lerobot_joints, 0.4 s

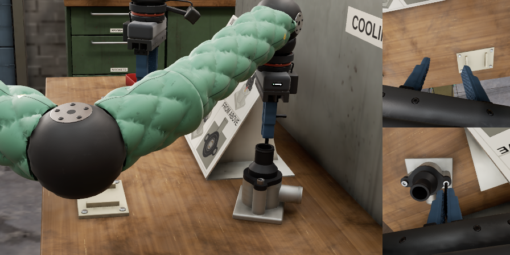R joints 85 54 -75 99 88 -102 57, 804 -354 137, 0 0 -100, 23 97 0, 6. L joints 108 8 -92 103 -73 86 67, 599 -220 203, 0 0 -100, -45 -89 0, 56. Torso joints 575. Base. Camera 367 -1386 543, 25 90 -34, 97 -26 4
{"right_j1.pos": 85.1, "right_j2.pos": 54.3, "right_j3.pos": -74.7, "right_j4.pos": 98.5, "right_j5.pos": 88.4, "right_j6.pos": -101.6, "right_j7.pos": 57.0, "right_grip.pos": 5, "left_j1.pos": 107.6, "left_j2.pos": 8.5, "left_j3.pos": -92.1, "left_j4.pos": 103.2, "left_j5.pos": -73.3, "left_j6.pos": 86.3, "left_j7.pos": 67.3, "left_grip.pos": 51, "t1.pos": 575.0, "forward.pos": 0.0, "left.pos": 0.0, "turn_left.pos": 0.0}

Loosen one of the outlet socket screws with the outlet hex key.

{"right_j1.pos": 86.2, "right_j2.pos": 54.4, "right_j3.pos": -75.8, "right_j4.pos": 98.5, "right_j5.pos": 89.1, "right_j6.pos": -101.0, "right_j7.pos": 5.6, "right_grip.pos": 0, "left_j1.pos": 107.9, "left_j2.pos": 8.5, "left_j3.pos": -91.9, "left_j4.pos": 103.0, "left_j5.pos": -73.0, "left_j6.pos": 86.5, "left_j7.pos": 67.2, "left_grip.pos": 51, "t1.pos": 570.5, "forward.pos": 0.0, "left.pos": 0.0, "turn_left.pos": 0.0}
